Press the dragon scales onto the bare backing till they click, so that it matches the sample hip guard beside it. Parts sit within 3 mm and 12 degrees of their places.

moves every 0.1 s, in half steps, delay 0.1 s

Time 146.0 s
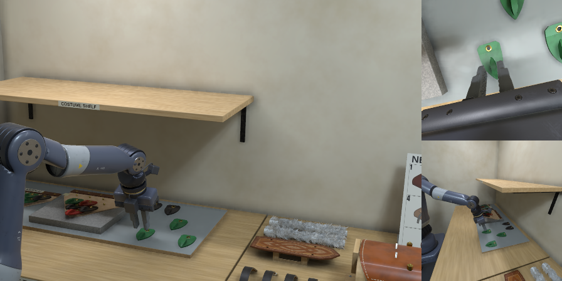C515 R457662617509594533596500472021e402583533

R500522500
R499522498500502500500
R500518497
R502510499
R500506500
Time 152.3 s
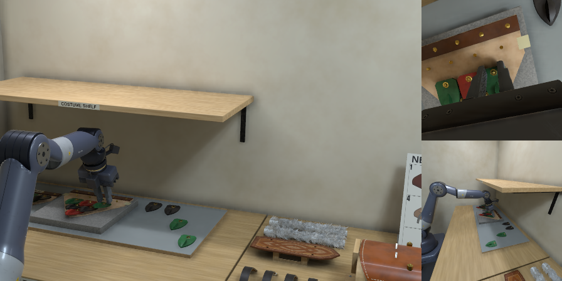C515 R422661662511593535595500470021e397593560

R500542497
R500542500
hold
hold
R502518499
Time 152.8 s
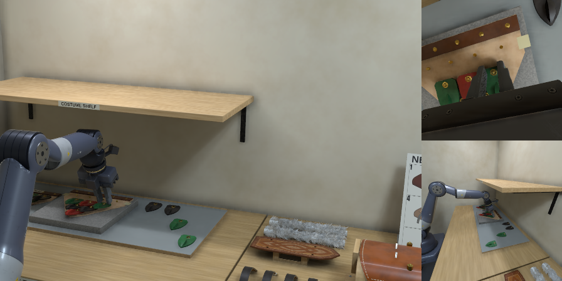C515 R422661661512592537595500470021e397593559

R502494499
R503484500
R508480501
R531486504503502500500
R560490511
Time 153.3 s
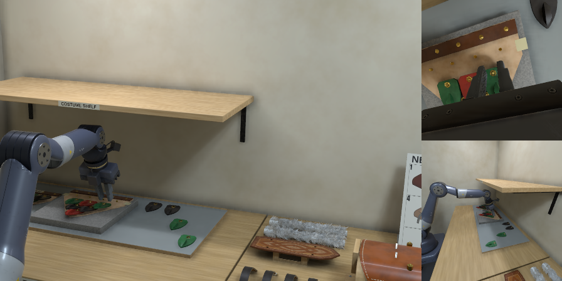C515 R424659662511593535595500470021e398593560

R596494521504504499500
R622502526
R617510522503502498500
R597514520505502496500
R557514511
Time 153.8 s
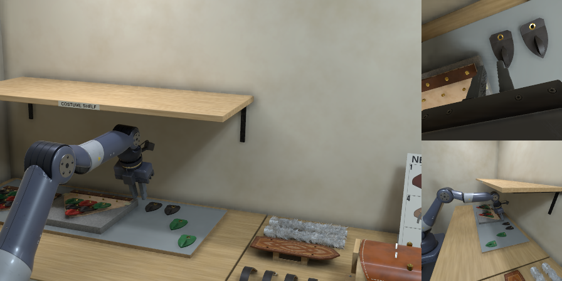C515 R451660668513592537594500467021e409601568

R524514504
R507508499
hold
hold
hold
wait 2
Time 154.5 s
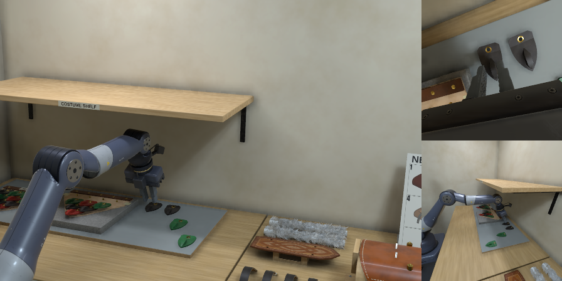C515 R457662670514592538594500467021e413605570

R497498500
hold
hold
hold
R500506497
R500516497
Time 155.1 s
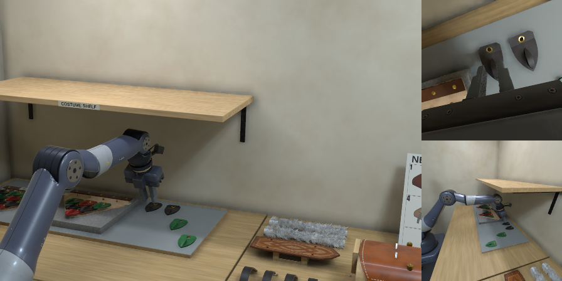C515 R456662670514591538594500467021e413605570

R502520499
R502520499
R500516497
R499510498
R499504498
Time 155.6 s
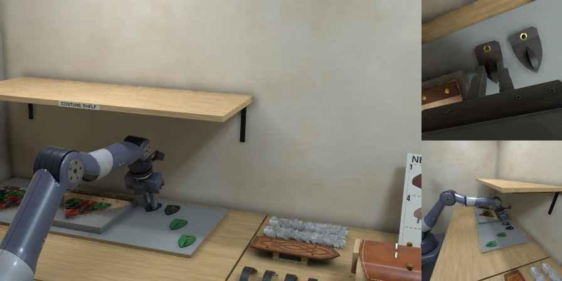C515 R457668670514592538594500467021e413605571

hold
hold
R499502498500502500479
hold
R502504499500500500500
hold
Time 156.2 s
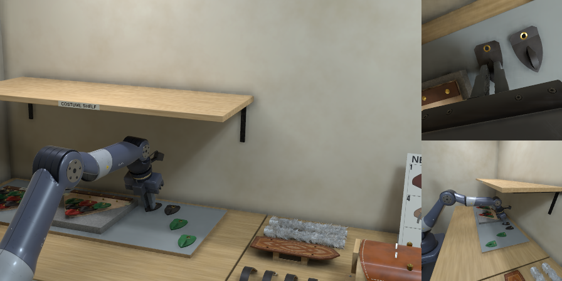C515 R456668670514591538594500466010e413605571

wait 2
R499494498
R499476498
R484456500
R460446498498498501500
R428448499494498502500
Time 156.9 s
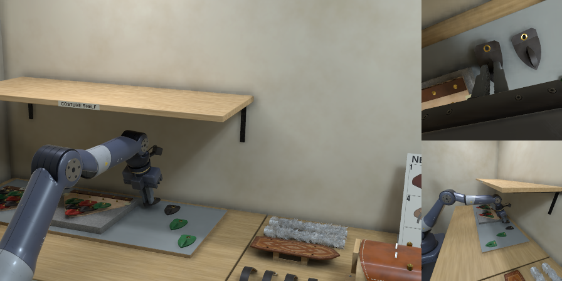C515 R454662670514591538594500467010e413605570

R395460499490498503500
R370474500488498504500
R358484500488498504500
R359492499488498504500
R356498499488498507500
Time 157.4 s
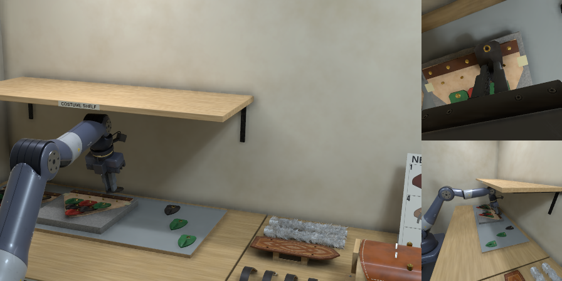C515 R418654670510595528595499468010e397600570

R372502499489498506500
R395506499491498505500
R430508499494498502500
R466508499497498502500
R489506499
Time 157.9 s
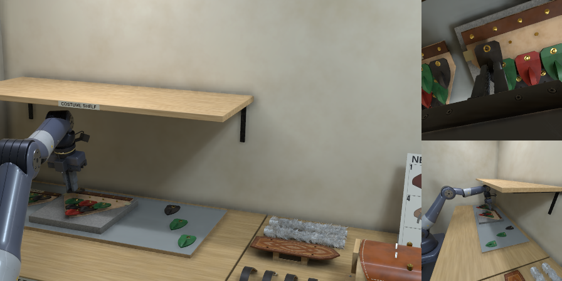C515 R394655670507597521595499470010e388601572

hold
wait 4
R503498498
hold
hold
hold
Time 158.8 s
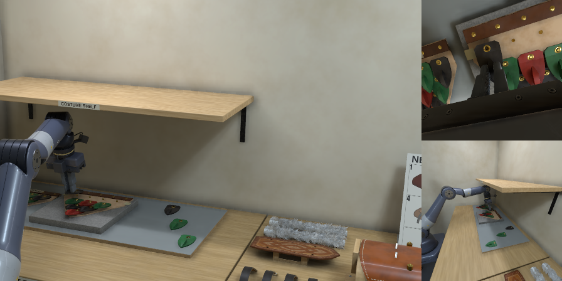C515 R393656670506598521595500470010e388602573

R500500497
R500504497500498500500
R500506497
R503508498
R502508499
R500506497
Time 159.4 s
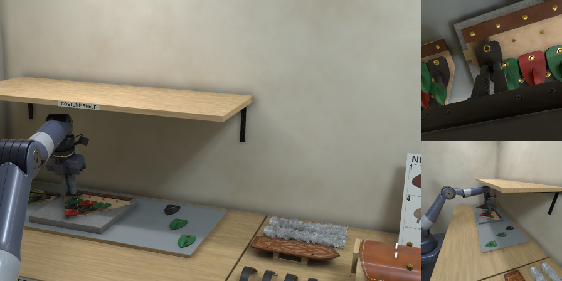C515 R394658670506598521596500471010e388602573

R500506497
R500504497
hold
hold
R502500499500500500511
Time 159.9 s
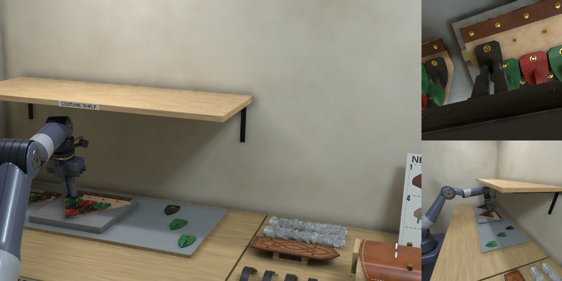C515 R393659670506598521596500471010e388601573

hold
hold
hold
R502496499
R503494508504500499500
R506490518510500497500
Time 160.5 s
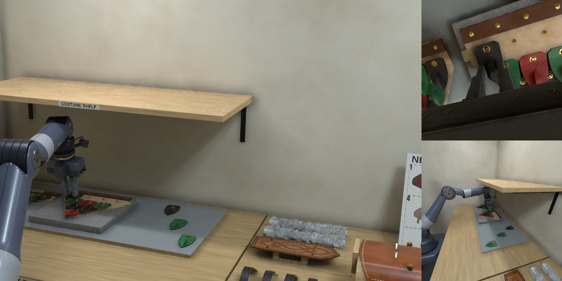C515 R394659670506597521596500471021e388602573

R511494530516502495500
R513498536521502494500
R512504534518500494500
R509506524512500496500
R504510512507500499500
